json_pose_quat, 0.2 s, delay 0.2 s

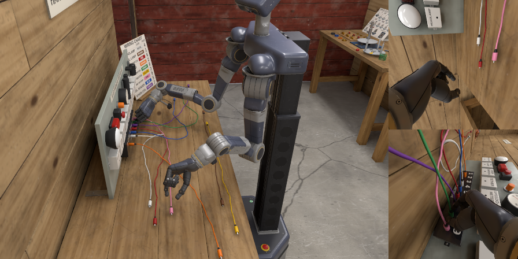R 623 -211 874, 77 1 -64, -1 100 0, 8, tips 17 31 123, 16 64 126, 6 44 64, -10 41 57, -22 41 52. L 421 487 971, 32 69 -64, -91 42 0, 13, tips 15 -27 124, 15 -67 125, 7 -44 74, -10 -40 66, -21 -39 60. Base. Camera 395 1304 1733, -5 -85 -52, -100 6 0
{"right": {"position": [0.623, -0.211, 0.874], "rotation": [0.427, -0.004, 0.904, 0.002], "gripper": 0.008, "thumb": [0.017, 0.031, 0.123], "index": [0.016, 0.064, 0.126], "middle": [0.006, 0.044, 0.064], "ring": [-0.010, 0.041, 0.057], "little": [-0.022, 0.041, 0.052]}, "left": {"position": [0.421, 0.487, 0.971], "rotation": [0.355, -0.487, 0.765, 0.227], "gripper": 0.013, "thumb": [0.015, -0.027, 0.124], "index": [0.015, -0.067, 0.125], "middle": [0.007, -0.044, 0.074], "ring": [-0.010, -0.040, 0.066], "little": [-0.021, -0.039, 0.060]}, "base": [0.000, 0.000, 0.000]}

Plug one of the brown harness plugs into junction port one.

{"right": {"position": [0.614, -0.211, 0.897], "gripper": 0.011, "thumb": [0.016, 0.029, 0.124], "index": [0.015, 0.065, 0.126], "middle": [0.007, 0.043, 0.072], "ring": [-0.010, 0.040, 0.062], "little": [-0.022, 0.040, 0.055]}, "left": {"gripper": 0.014, "thumb": [0.015, -0.026, 0.125], "middle": [0.006, -0.044, 0.073], "ring": [-0.010, -0.040, 0.065], "little": [-0.022, -0.039, 0.060]}}
